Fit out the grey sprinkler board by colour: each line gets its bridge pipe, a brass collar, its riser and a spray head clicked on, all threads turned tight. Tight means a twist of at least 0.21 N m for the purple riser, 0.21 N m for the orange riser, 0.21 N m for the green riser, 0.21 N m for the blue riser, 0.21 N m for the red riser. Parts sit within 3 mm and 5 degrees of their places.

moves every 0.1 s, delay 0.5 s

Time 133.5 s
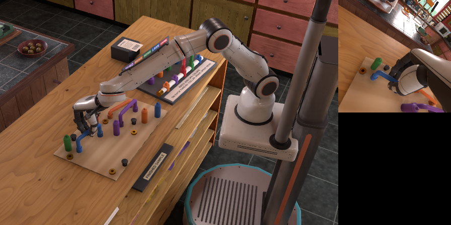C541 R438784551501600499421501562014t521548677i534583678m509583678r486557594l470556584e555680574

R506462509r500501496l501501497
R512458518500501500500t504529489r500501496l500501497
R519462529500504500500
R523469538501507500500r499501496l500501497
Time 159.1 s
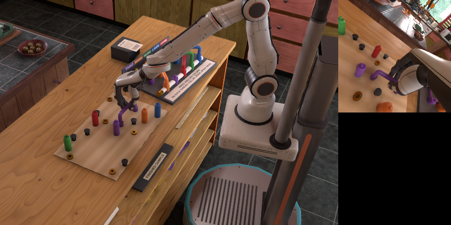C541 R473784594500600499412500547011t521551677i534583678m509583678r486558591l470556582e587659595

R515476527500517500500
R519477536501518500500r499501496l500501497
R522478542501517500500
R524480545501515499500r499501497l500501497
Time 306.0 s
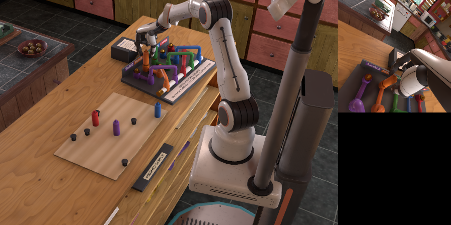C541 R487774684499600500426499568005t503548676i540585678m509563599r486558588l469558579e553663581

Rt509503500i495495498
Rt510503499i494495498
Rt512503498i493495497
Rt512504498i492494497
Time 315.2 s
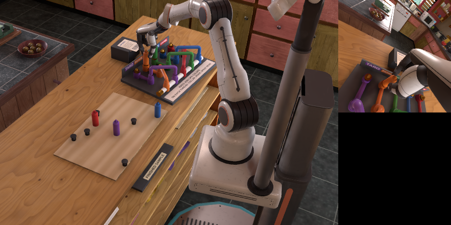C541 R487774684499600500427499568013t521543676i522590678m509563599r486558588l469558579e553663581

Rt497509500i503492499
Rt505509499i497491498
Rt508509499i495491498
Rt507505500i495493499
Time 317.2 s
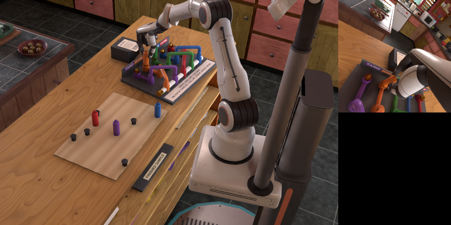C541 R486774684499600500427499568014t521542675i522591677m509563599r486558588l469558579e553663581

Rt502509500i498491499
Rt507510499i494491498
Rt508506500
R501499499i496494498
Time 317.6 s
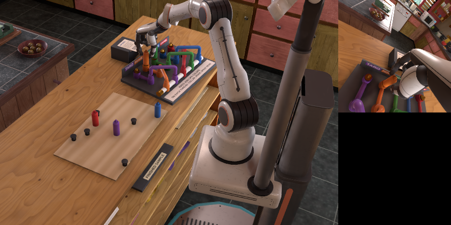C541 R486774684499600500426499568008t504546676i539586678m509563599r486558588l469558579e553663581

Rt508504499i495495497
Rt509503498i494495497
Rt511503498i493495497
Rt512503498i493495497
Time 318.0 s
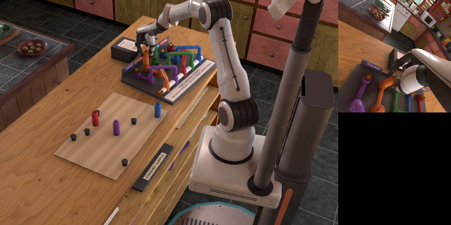C541 R486774684499600500427499568000t505553676i538581678m509563599r486558588l469558579e553663581

Rt512505498i493494497
Rt511507498i493493497
Rt509508498i494492498
Rt505499500i496500500
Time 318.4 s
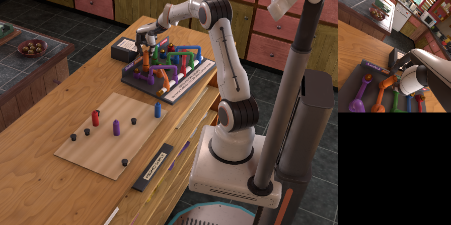C541 R486774684499600500426499568004t509549676i533585678m509563599r486558588l469558579e553663581

Rt503497500i498502500
Rt503495500i500504500
Rt498497500i503503500
Rt491500500i509500500
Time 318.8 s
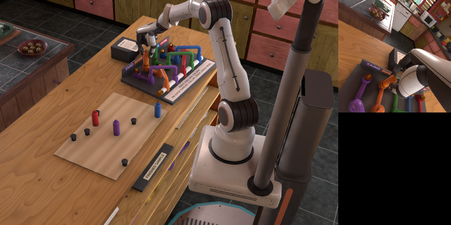C541 R487774684499600500426499568010t518545676i523588678m509563599r486558588l469558579e553663581

Rt484505500i514495500
Rt484509500i515492500
Rt490509499i509492499
Rt499509499i502492498
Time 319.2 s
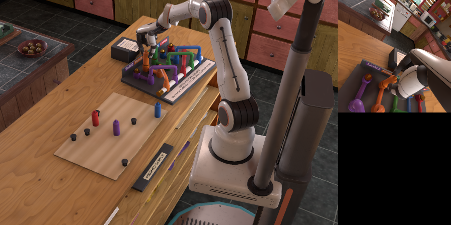C541 R487774684499600500426499568016t521541676i523592678m509563599r486558588l469558579e553663581

Rt506509499i496491498
Rt508509499i495491498
Rt507505500i495493499
Rt507504500i495494498
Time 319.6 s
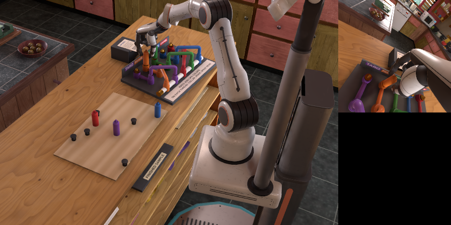C541 R487774684499600500427499568005t503548676i540585678m509563599r486558588l469558579e553663581

Rt509503500i494495498
Rt511503499i494495497
Rt513503498i493496497
Rt515503498i493495497
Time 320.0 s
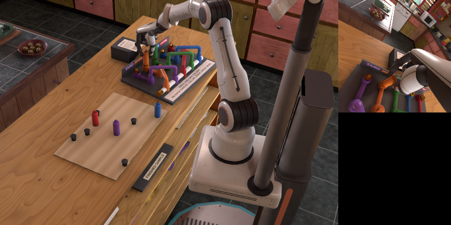C541 R486774684499600500427499568000t505553675i538581678m509563599r486558588l469558579e553663581

Rt515504499i492494498
Rt515505499i493493498
Rt514506499
Rt510503499i499494498
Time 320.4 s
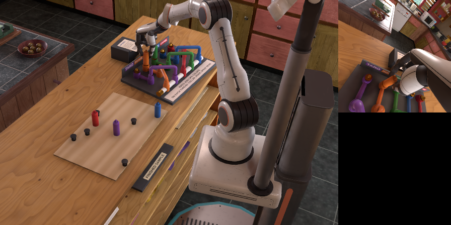C541 R486774684499600500426499568003t507550675i532585678m509563599r486558588l469558579e553663581

Rt508497500i500500499
Rt507493501i500505500
hold
hold
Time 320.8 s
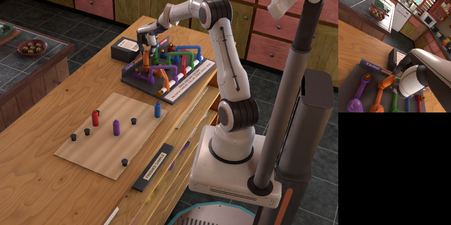C541 R487774685499600500426499568006t514548675i522587678m509563599r486558588l469558579e553663581

hold
hold
hold
Rm500500502r500500501l500500501
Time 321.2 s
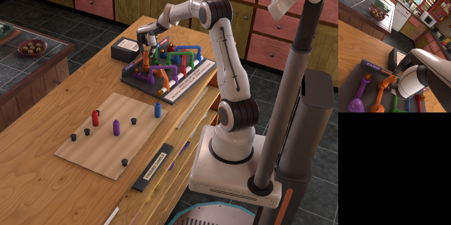C541 R486774684499600500426499568015t522542676i522591678m509563599r486558588l469558579e553663581

Rt499500500i499500500m500500503r500500503l501498504
Rm500500503l501498504
Rt499503500i499497500m500499505r500499504l501498504
Ri500496500
Ri500496500
Rt500503500i500496500
Ri500501500
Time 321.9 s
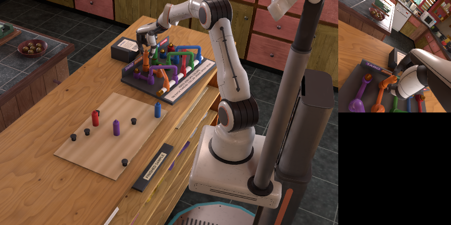C541 R487774684499600500427499568016t522540676i522593678m509563601r486558591l469557582e553663581

Ri501495499
Rt502519494i503479493m500500497r500500497l500500497
Rt504535487i506463485m500499495r500500496l501500496
R500499498500502500500t505541482i508458480r500500496l501501496
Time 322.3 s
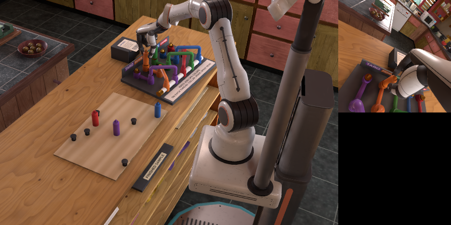C541 R486774684499600500427499568011t521543676i522590678m509562605r486557594l470555585e553663581

R499499497500509500500m500500495r500500496l501501496
R498499496500514500500t506541483i501458480m500500495r500500496l501501496
R500498498500516500500t511541483r500501496
R500498499500516500500m500500496r500501496l500501497
R501498499500516500500t514542482m500500496r499501496l500501497
R501498499501516500500
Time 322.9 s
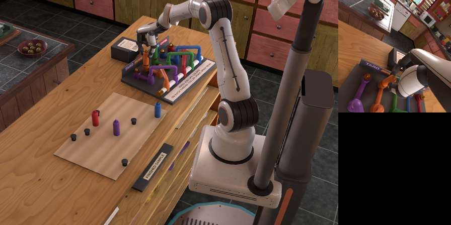C541 R487774684499600500429499570007t519546675i526587678m509561601r486557589l470556581e552663580

R500498499501516499500t515542482i507459481m500501496r499501497l500501497
R501498499500516499500
R501498499500516499500t518542482i507460481m500501497r500502498l500501498
R501498499501515499500
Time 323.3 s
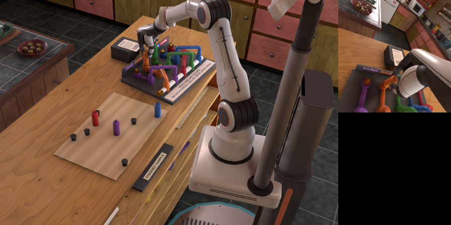C541 R486774684498600499447499585007t515546675i523586678m509562595r486558584l470557576e551661577

R502498499501512499500t520543482m500501499r500502499
R502498499500508499500
R502498499500507499500t522543482r499502499
R502498499500507500500
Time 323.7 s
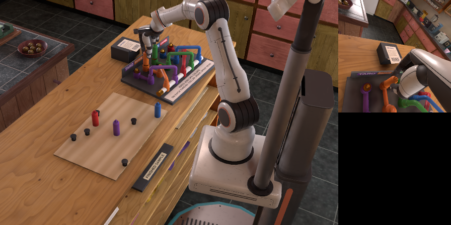C541 R486774684498600499468500595007t512546675i523586678m509563590r486558581l469559573e548661576

R501498499500498500500
Rt524543481i507461482
hold
hold
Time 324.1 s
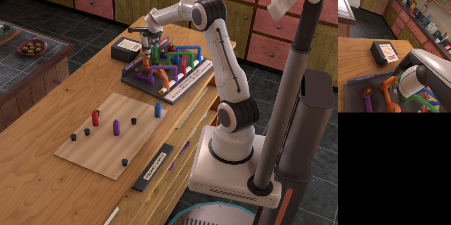C541 R486774684498600500481500598007t512546675i523586677m509564589r486560580l469559572e547661575

hold
Rt515525492i504478492
R501497499t501502500i500498500
Rt500499500i500501500
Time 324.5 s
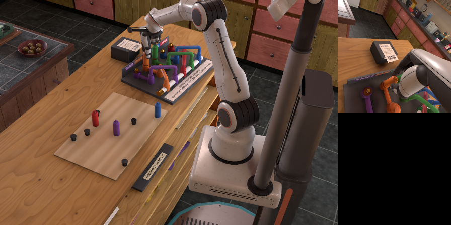C541 R486774684498600500480500598008t513546675i522586677m509564589r485561579l469559572e547661575

R501495498t500499500i499501500
R501485497t501499499i499501499
R500475495t501498499i500501499
R498469482500498500500t503492500i499507499m500500503r500499502l500499502
R496470466500495500500t506493501i499508500m500498510r500497508l501497508
R493479454500494500500t506495502i499505501m500499507r500498505l500499506
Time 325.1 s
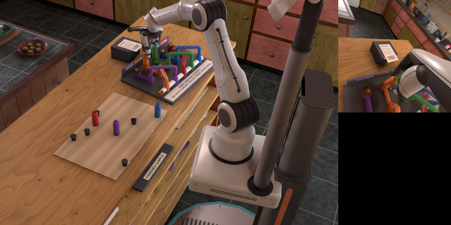C541 R486774684498600500481500598011t512544675i523589678m509564589r485561579l469559572e547661575

R493491449500494499500t505499502i500501501m500497507r500498509l501499503
R492500446499494499500t503500501m499498506r500499507l501498504
R492504444499494499500r500499507l502498504
R492508445499494500500t501500500r500500503l501499505
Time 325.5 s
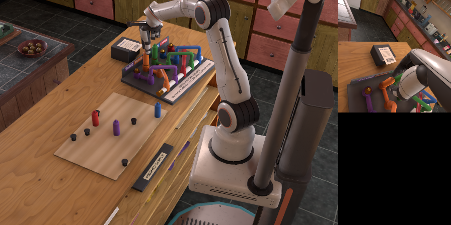C541 R484762676498600500478499598020t515537675i522595677m509563593r485560583l469558575e550654567

R492509446499494500500m500501502
R492509446498494499500m500501502
R492509444498494499500m500501502
R492510445499494500500m500501502
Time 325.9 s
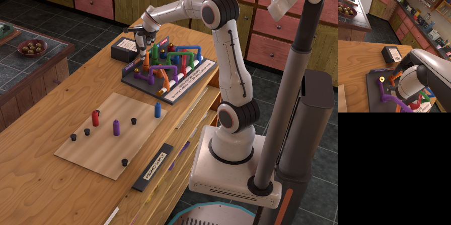C541 R480761654499600501470499595021t520536677i522597678m509560602r486557592l469555582e554647554

R492510445499493500500m500502502
R492510445498493500500
R492509445498494500500m500501501
R492510446499494499500
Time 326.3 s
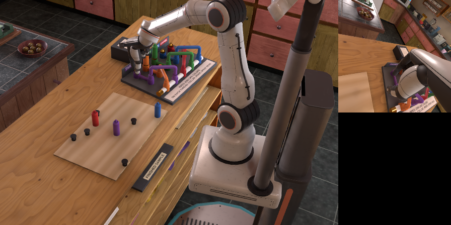C541 R476764631499600501462499592021t521536677i522597678m509560604r486558593l470555584e557643544

R492510445499493499500
R492510446498494500500
R492510446498495500500
R493510448498496500500
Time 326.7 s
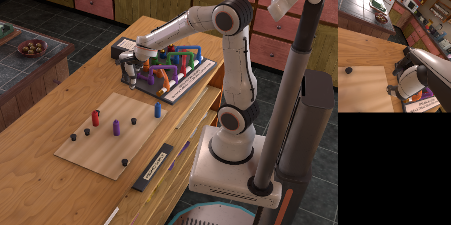C541 R471768608499600501453499588022t521536677i522597678m509562605r486558593l470555584e561641536

R493510450499495499500
R495510461499494499500
R496509472498494500500
R498505487
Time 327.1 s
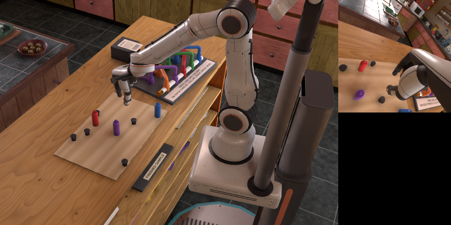C541 R468771588500600501447499585022t521536677i522596678m509562606r486558593l470555584e563641532

hold
hold
hold
hold
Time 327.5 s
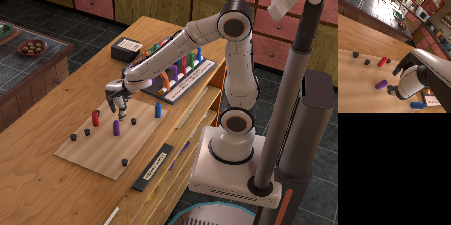C541 R464775568500600501440499580022t521536677i522596678m509562606r486558593l470555584e562641529

hold
R501499501
R501500502
hold
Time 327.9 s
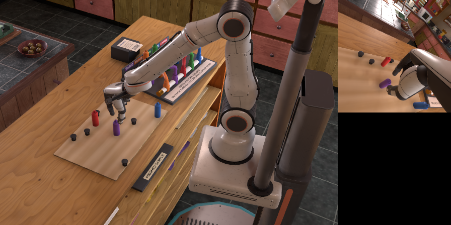C541 R464776567500600500439500579022t521536677i522596678m509562606r486558593l470555584e561641529

hold
R501499500
hold
R500503500
R499509500500500499500
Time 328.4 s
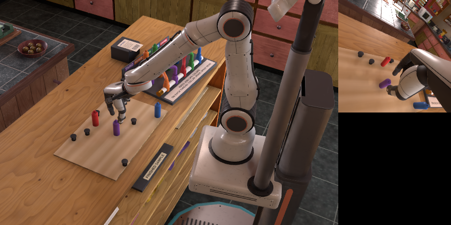C541 R464776567500600500439500579022t521536677i522596678m509562606r486558593l470555584e561641529

R499514500
R500517500
R501517500
R501515500
R501509500
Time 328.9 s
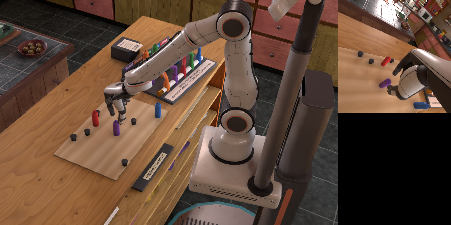C541 R464777567500600500439500579022t521536677i522596678m509562606r486558593l470555584e561641529

R501503500
R501500500
hold
hold
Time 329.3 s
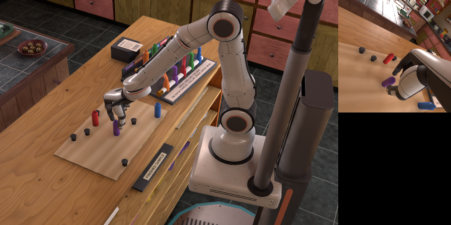C541 R463785567501600500439501579022t521536677i522596678m509562606r486558593l470555584e553643531

Rt501506500i500494500
hold
Rt501506500i500494500
Rt500505500i500494500
Rt499504500i500494500
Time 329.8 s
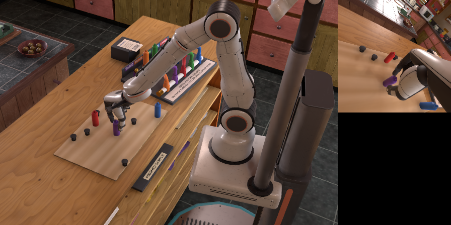C541 R463786567501600500439501579022t521536677i522596678m509562606r486558593l470555584e552643531

Rt500501499i500498499
Rt501508497i501492497m500500498r500500499l501501499
Rt501515495i502486495m500499495r500500496l501501496
Rt502520494i503482494
